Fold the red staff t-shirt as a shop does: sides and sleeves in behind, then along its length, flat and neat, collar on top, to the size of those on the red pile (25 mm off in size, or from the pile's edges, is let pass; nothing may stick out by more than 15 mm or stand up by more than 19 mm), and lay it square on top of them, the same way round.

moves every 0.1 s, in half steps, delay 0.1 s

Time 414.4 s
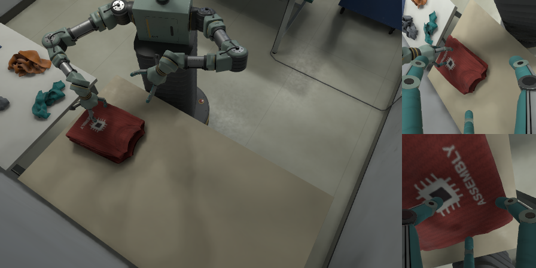C564 R364848455501600500488500599100t500442646i550530647m450529647e325782514 L441795462445583509566537565142t500582646i571459647m429459647e544745463

R483494461
R483494459
R481494458498500501500
R482496456
R481496458
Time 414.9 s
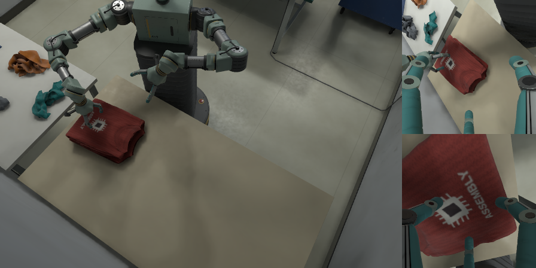C564 R360847446500600500488500599100t500442646i550530647m450529647e328782509 L441795462445583509566537565142t500582646i571459647m429459647e544745463

R483496459
R483498461
R485502461
R486508466
R487512468
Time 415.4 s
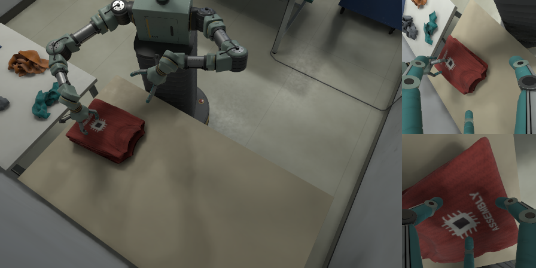C564 R355848436500600500488500599100t500442646i550530647m450529647e332783504 L441795462445583509566537565142t500582646i571459647m429459647e544745463

R488514472
R489512477
R493508488
hold
hold
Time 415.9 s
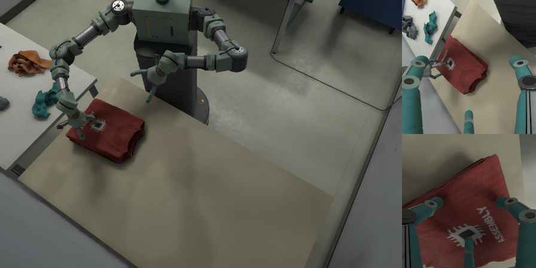C564 R353851430500600500488500599100t500442646i550530647m450529647e336785499 L442795461445583509566537565142t500582646i571459647m429459647e544745463

hold
hold
R502500500
R502506500
R502510500
R501510502
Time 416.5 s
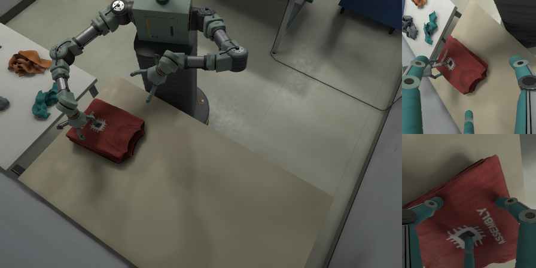C564 R353852430500600500488500599100t500442646i550530647m450529647e336786499 L442795462445583509566537565142t500582646i571459647m429459647e544745463

R502510500
R503510503
R503510503
R503510503
R501512502
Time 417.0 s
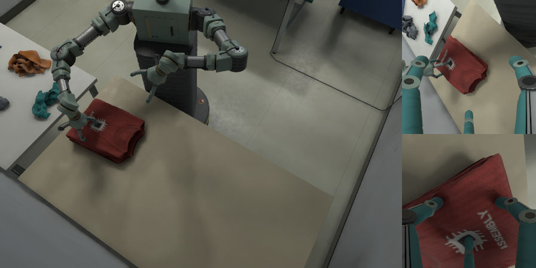C564 R353856430500600500488500599100t500442646i550529647m450529647e337788499 L442795462445583509566537565142t500582646i571459647m429459647e544745463

R501512502
R501512502
R502510500
R501510502
R501512502
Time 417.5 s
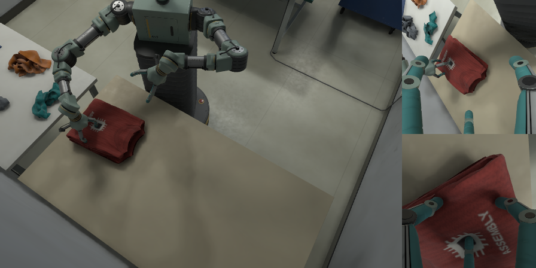C564 R353858430500600499489501599100t500442646i550529647m450529647e337789499 L442795462445583509566537565142t500582646i571459647m429459647e544745463

R501514502i500499500
R501514502502500500500
R501494502500500500500t500499501
R501488502i501500500
hold
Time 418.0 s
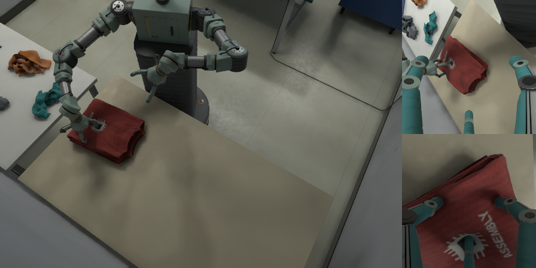C564 R353859430500600499488501599100t500442647i550528647m450529647e338790499 L442795461445583509566537565142t500582646i571459647m429459647e544745463

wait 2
Ri501501500
Rt500500499m499500499
R501490502501500502500
R501482502
R503472503
R503470503
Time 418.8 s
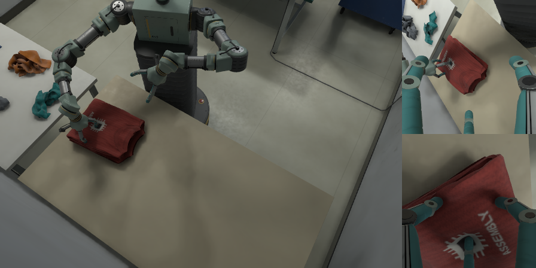C564 R352858430499600500488500599100t500442646i550529647m449529646e337789499 L441795462445583509566537565142t500582646i571459647m429459647e544745463

R501468502m500500501
R501468502
R501470502
R503470503m501500500
R501470502
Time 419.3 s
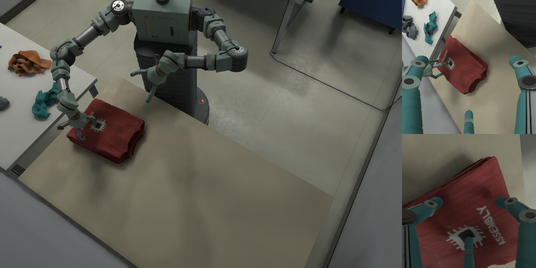C564 R353852430499600500488500599101t500442646i551529647m449529647e337786499 L441795462445583509566537565142t500582646i571459647m429459647e544745463

R502470500
R501476502
hold
hold
hold
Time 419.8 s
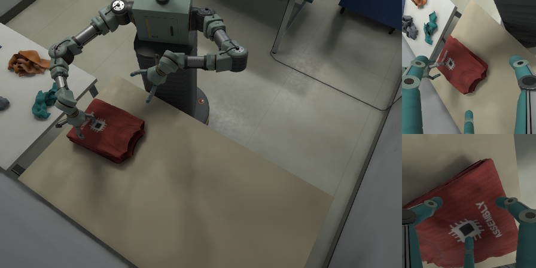C564 R352847430499600500488500599100t500442646i551529647m450529647e336784499 L442795462445583509566537565142t500582646i571459647m429459647e544745463

R507496498t500502500i499499500m501499500 L498500500499500498500t500498500i498501500m502501499
R512494495t500510500i491495500m509495500 L494502499497500495500t500489500i491505500m509505499
R518494492t500512500i490494500m510494500 L491506496495500495500t500488500i490506500m510506499
R518494492i490494500m510494500 L491508496495500495500t500489500i491506500m509506500
R521496491498500501500t500505500i490494500m510494500 L491510496496500493500t500493500i491505500m510506500
R521494491t500511500i490494500m510494500 L491510496496500493500t500494500i490505500m511506500
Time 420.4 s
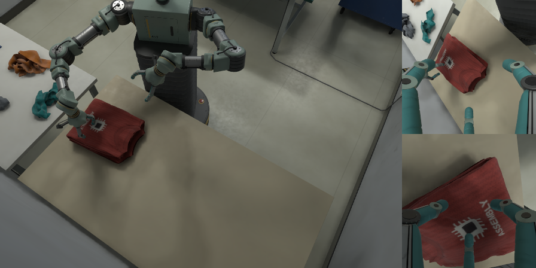C564 R355847429499600500488500599079t500453646i542524647m459524647e337784498 L440796460448585507567536564124t500570647i561465647m439465647e541744462

R521494491t500511500i489494500m510494500 L489510493496500493500t500495500i490505500m510506500
R521494491498500501500t500511500i489494500m510494500 L487510495496500493500t500494500i491505500m510506500
R521494489t500511500i489494500m511494500 L487512495496500493500t500494500i491506500m510506500
R524494487496500501500t500511500i489494500m511494500 L487514495494500492500t500492500i491506500m510506500
R524494487t500511500i489494500m511494500 L487516493494498492500t500492500i490506500m510506500
